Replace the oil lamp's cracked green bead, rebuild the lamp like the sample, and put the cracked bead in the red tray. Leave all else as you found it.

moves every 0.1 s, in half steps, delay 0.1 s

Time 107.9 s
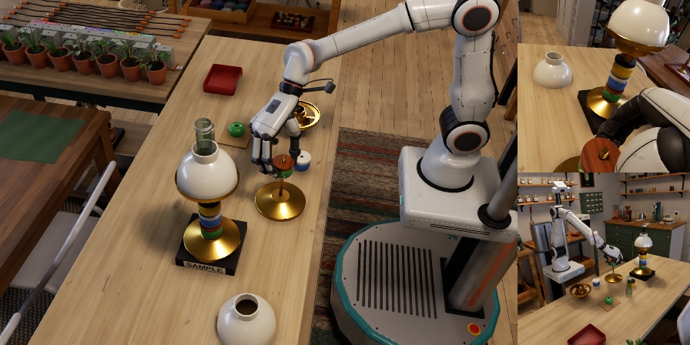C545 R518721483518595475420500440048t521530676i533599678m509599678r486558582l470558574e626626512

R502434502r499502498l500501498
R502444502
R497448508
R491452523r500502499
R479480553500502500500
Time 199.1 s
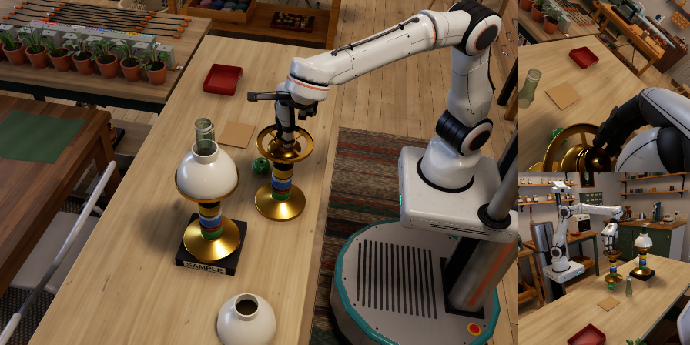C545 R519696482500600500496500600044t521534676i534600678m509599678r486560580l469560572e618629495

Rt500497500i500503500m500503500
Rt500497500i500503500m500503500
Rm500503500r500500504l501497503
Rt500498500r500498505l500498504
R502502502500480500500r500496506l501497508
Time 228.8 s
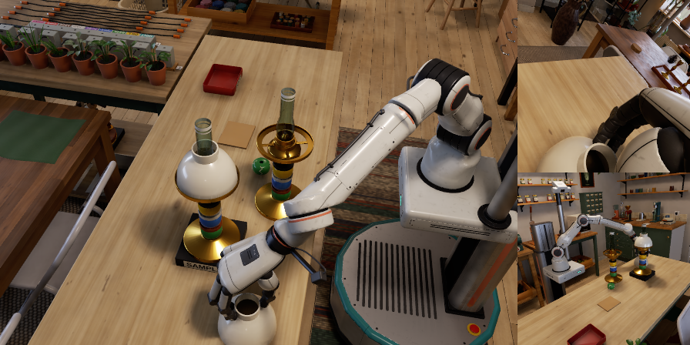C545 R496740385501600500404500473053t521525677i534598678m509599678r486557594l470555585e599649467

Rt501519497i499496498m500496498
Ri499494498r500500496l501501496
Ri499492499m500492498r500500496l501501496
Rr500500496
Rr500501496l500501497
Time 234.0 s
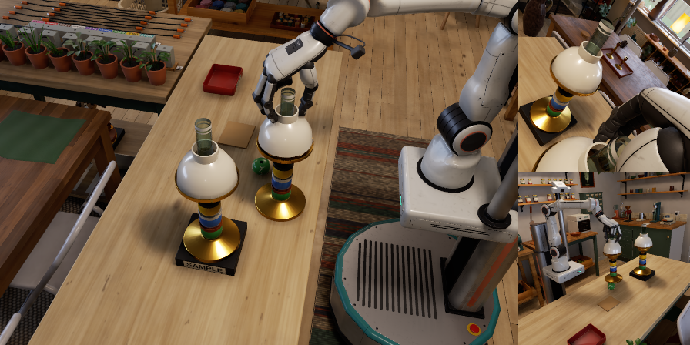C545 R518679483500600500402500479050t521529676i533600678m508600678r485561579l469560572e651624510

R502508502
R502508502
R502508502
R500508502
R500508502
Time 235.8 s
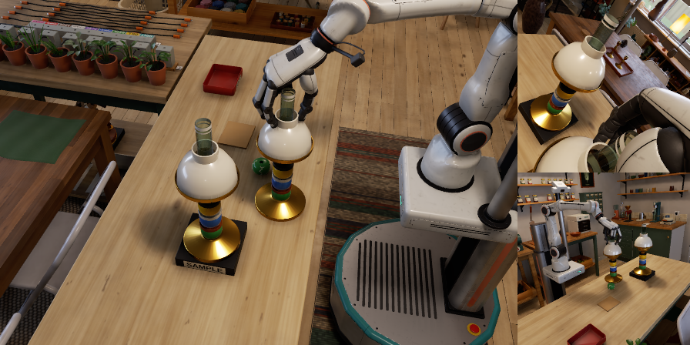C545 R518683483499600500402499479051t521528677i534600678m509600678r485561579l469560572e652624510

Rt500499500i500502500m500502500
Rt500498500i500502500m500502500
R502498500t500498500i500503500m500503500
R502480500t500494500i500510500m500508500r500498503l501498503
R502456502t500495500m500508500r500499505l500498504
R502428502t500498500r501496506l501497508
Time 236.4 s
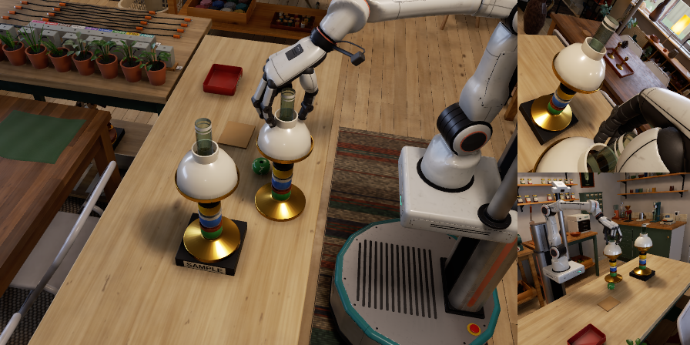C545 R518679482499600500402499479064t521523677i534608679m509608678r486560581l469559574e652624510

R500408502r500498508l500499505
R500398502i500500499r500500505l500501504
R498402512500502498500r500501505l501500502
R484438545490502497500r500500503l501500502
R470486577479502495500r500500503
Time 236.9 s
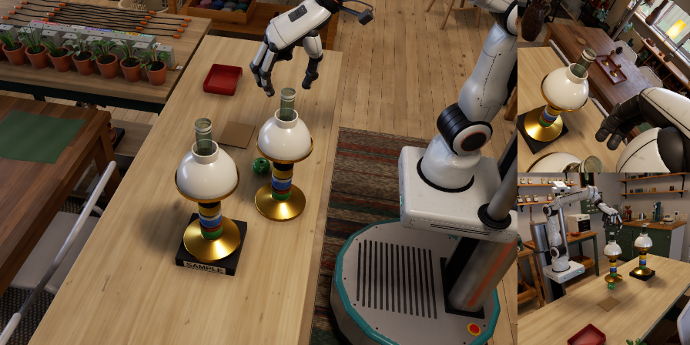C545 R518654484499600499402499479068t521522677i534611678m509611678r486558591l469557582e646623509

R466534589477504495500r500499502l500499502
R469566583479504495500r500499502
R477586568483504496500
R481596555486504498500l501499501
R484600549488504500500
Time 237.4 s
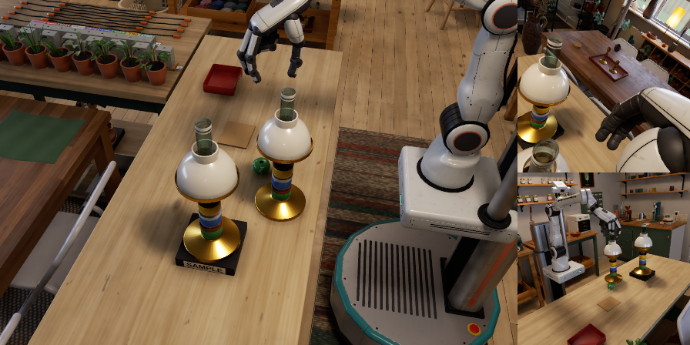C545 R509668504504598481402500482068t521522677i534611678m509611678r486557594l469556584e638624511

R484604547490502499500
R486604542490502497500
R489604536488504498500
R492606529
R495608521498502500500
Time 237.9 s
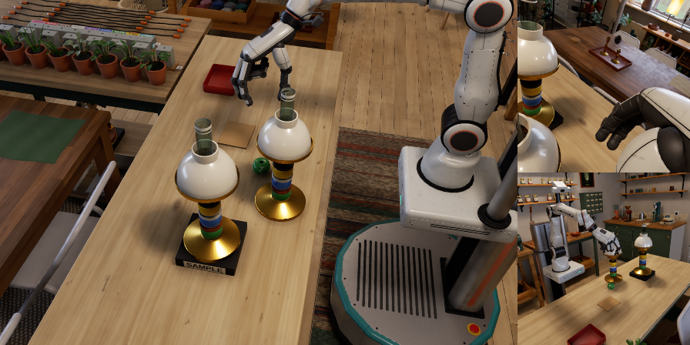C545 R505695514506595469401501484068t521522677i534611678m509611678r486557594l470555585e630625514

R499606510
R503608506500500502500
R502608502
R502608500
R504606499
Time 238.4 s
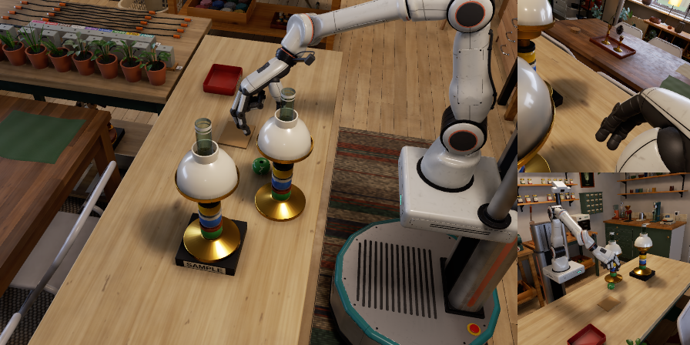C545 R504725517506595468401501483068t521522677i534611678m509611678r486557594l470555585e621627518

R504600499
R504580499
R504554497
R502526500
R502508500
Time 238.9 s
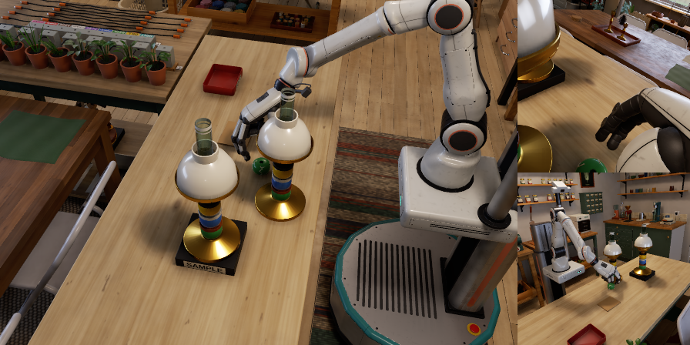C545 R504746517506595468401501484068t521522677i534611678m509611678r486557594l470555585e614630520

hold
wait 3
R502500500
hold
hold
R502522500t500501500
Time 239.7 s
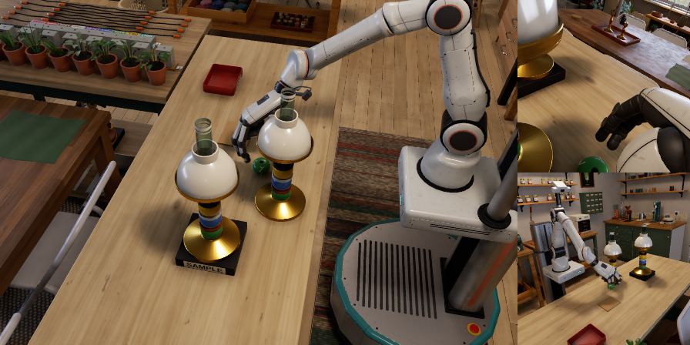C545 R504746517505595469401500484068t521522677i534611678m509611678r486557594l470555585e614630520

R504542499t501505499i500498500m500498499r500500499l500500499
R504548499t500502500m500498500r500501500l500501500
R502538502t500502500i500499500
R502522502t500506500i500497500m500497500r500501498l501500498
R502508500t500504500i500496500m500496500r500499500l501500500
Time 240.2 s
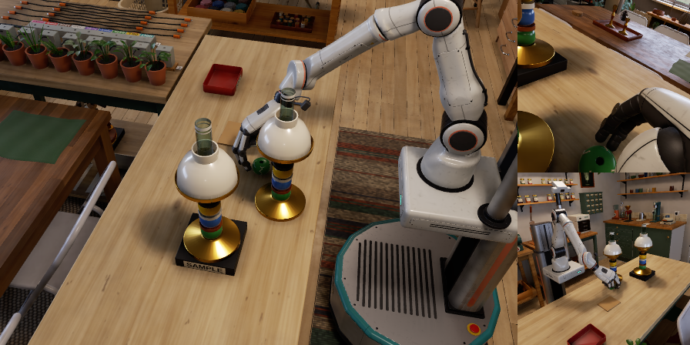C545 R504756517506595469401501484061t521526676i534609678m509609678r486558594l470556584e609633522

Rt500504500i500496500m500495500r500499500
Rt500503500i500496500m500495500
Ri500496500m500495500
Rt500498500i500496500m500495500
Ri500496500m500495500
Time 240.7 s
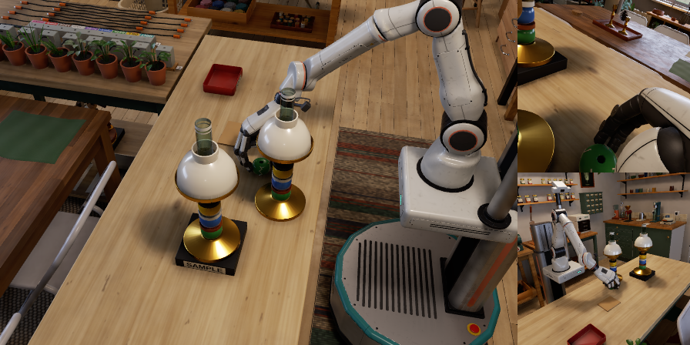C545 R504756516505595469401500484051t521530676i534602678m509601678r486557594l470556584e609633522

Ri500496500m500501500
Ri500496500
Ri500500501
Rt500506499i500499500m500495499r500501499l500500499
Rt501512498i499496499m500492498r500500496l500500496
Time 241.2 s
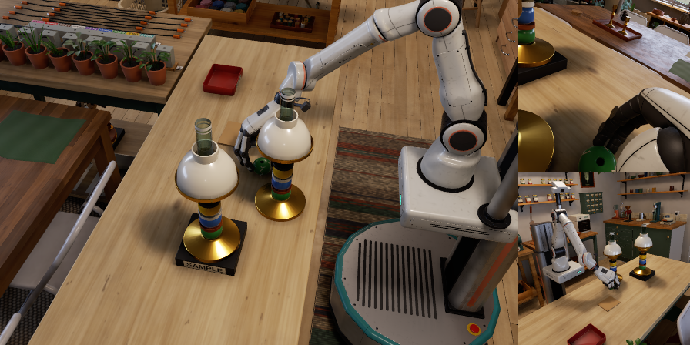C545 R504756516505595469401500484051t521528676i534600678m509601678r486557593l470556584e609633522

Rt501516498i499494498m500491498r500500496
Rr500500496l501501496
Rt501515498i499493499r500500496l501501497
Rm500492498r500500496l501501497
Rr499501496l500501497
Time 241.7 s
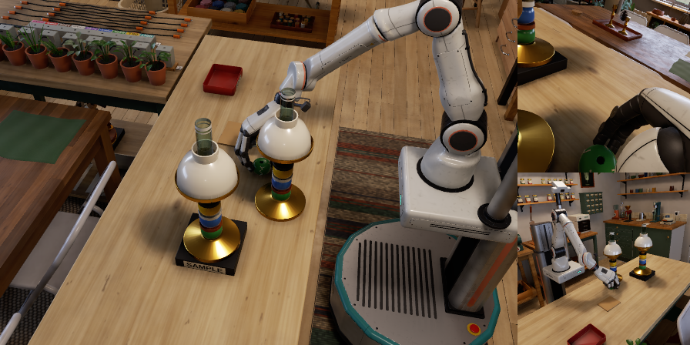C545 R504756516505595469401500484047t522531676i533599678m509598678r486557587l470557578e609633522

Rr499501496l500501497
hold
R502498502m500493498r500501496l500501497
R500478502
R499458506500502500500
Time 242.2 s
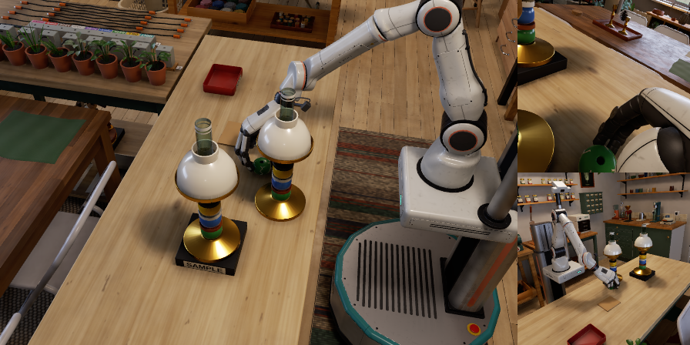C545 R504754517506595469401500484047t522531677i533599678m509598678r486558581l469559573e610632522

R495448523500506500500r500502499l500501499
R490452544500510500500
R483468567500520500500
R479486586500530500500t500514497r499502499
R477494596500534500500
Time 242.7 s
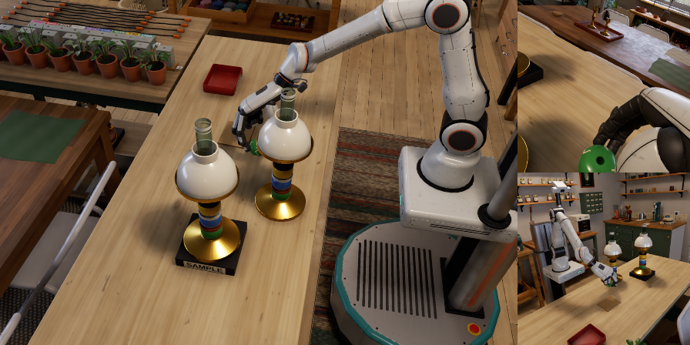C545 R500744531500595468400500499047t521531676i533599678m509598678r486560580l469560572e614631523

R475494600500532500500
R476494604502534500500
R474494606502534500500
R474494604502534502500
R472494605502534502500
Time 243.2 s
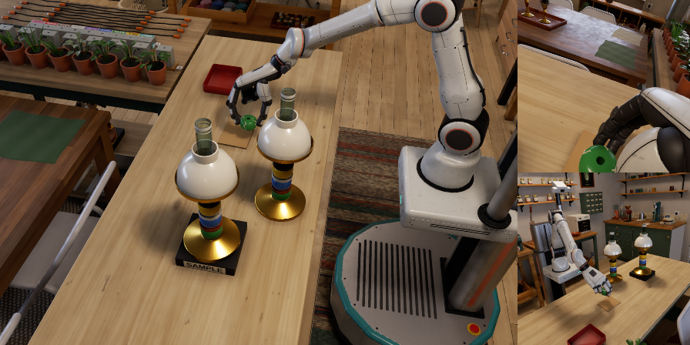C545 R492742559491595469405501530047t521531676i533599678m509598678r486561579l469560572e610634530

R473494602502534500500
R474494604504534499500
R474494604504534501500
R471494603502534502500
R471494603504534501500
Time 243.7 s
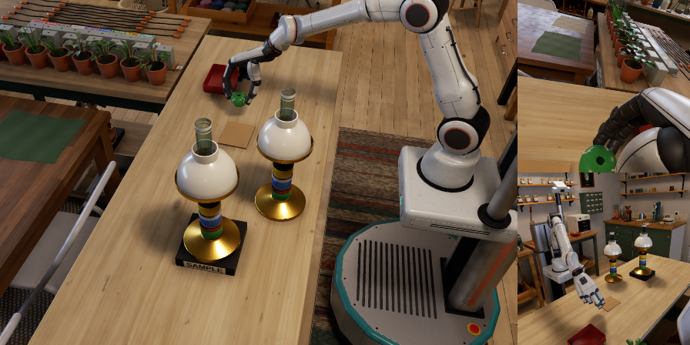C545 R483740588482595473419501559047t521531676i533599678m509598678r486561579l469560572e604640538

R473494600504534499500
R473492602504536499500
R472494605502536502500
R471494603502534502500
R473494599504532499500
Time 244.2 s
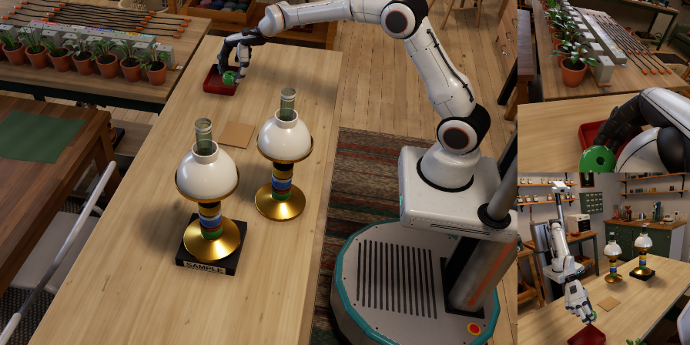C545 R475738617475595479442502581047t521531676i533599678m509598678r486561579l469560572e595650547

R476498590504532501500
R480508573504528501500
R488524544504516501500
R494536517
R498526500
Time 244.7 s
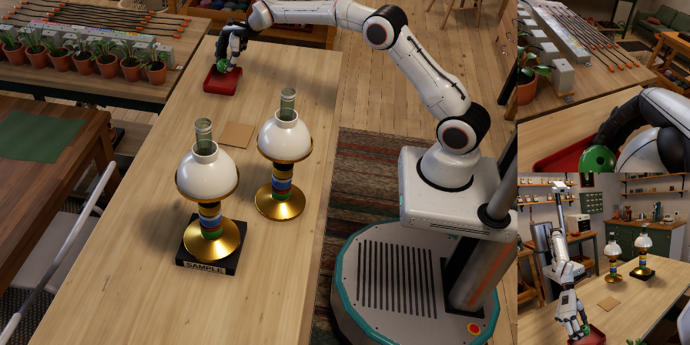C545 R470742634471595486458501591047t521531676i533599678m509598678r485561579l469560572e588662554

R500510498502500500500
hold
R502500498
hold
Rt502514498m500492498
R501498496
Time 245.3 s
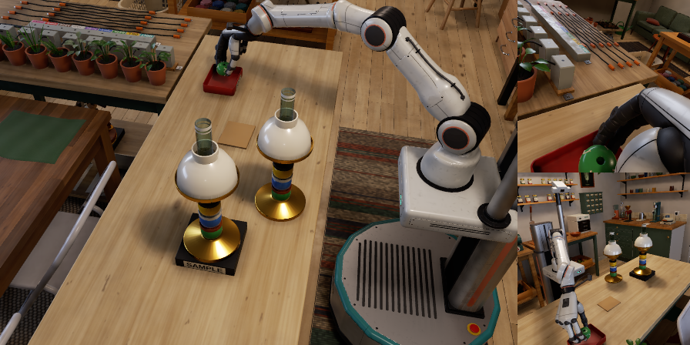C545 R470743634472595486458501591047t521531676i533599678m509598678r485561579l469560572e588662554

hold
hold
hold
R494516499
R488532502
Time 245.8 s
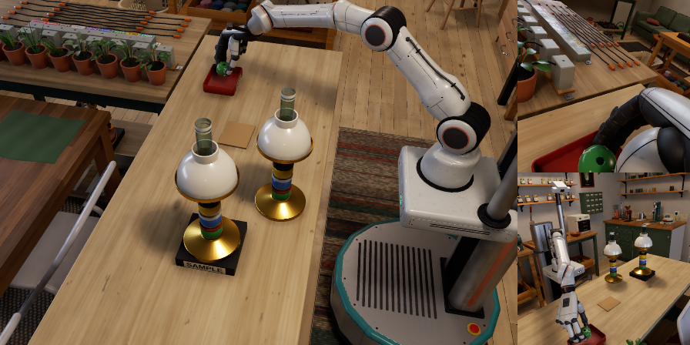C545 R470744634472595486458500591047t522530677i533599678m509598678r485561579l469560572e587663554

R492546501
R500544500
R504536497
R502522498
R502510498
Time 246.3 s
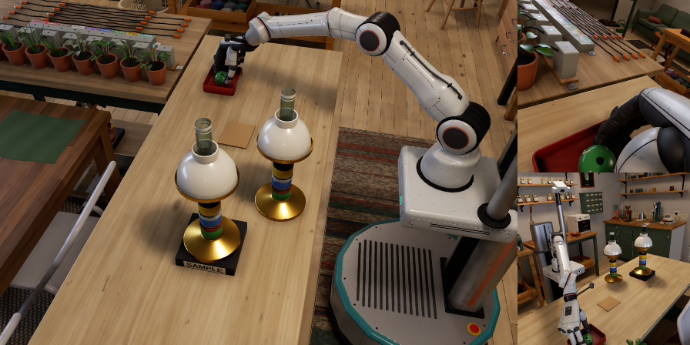C545 R468754634471595486458500591047t522530677i533599678m509598678r485561579l469560572e585667555

hold
hold
R502500500500500500500
hold
hold
R502500498t499515497i500494498
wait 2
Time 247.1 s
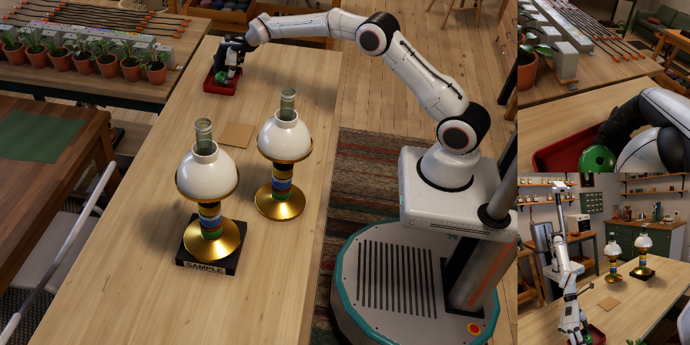C545 R468754634471595486458500591047t522530677i534599678m509598678r485561579l469560572e585667555

hold
R502500500
hold
R502502498t500507499i500497500m500496499
R504506497t501500500i500500501m500499500
R504508497t500499500i500501500m500501500r501500500l499500500
Rt499498500i500501499m500502500
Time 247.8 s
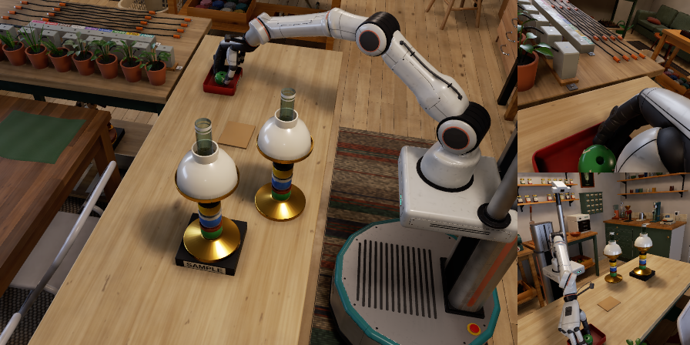C545 R468754634471595487458500591049t522529677i534600678m509598678r486561579l469560572e585667556

Rt499498500i500502499m500503500
Rt500498500i500503500m500503500r499500500l501500500
R502490498t500497500i500505500m500509500r499500504l501500502
R502470498t500499500m500510500r499498505l502497505
R500442498i499503500m500506500r500497510l502496509
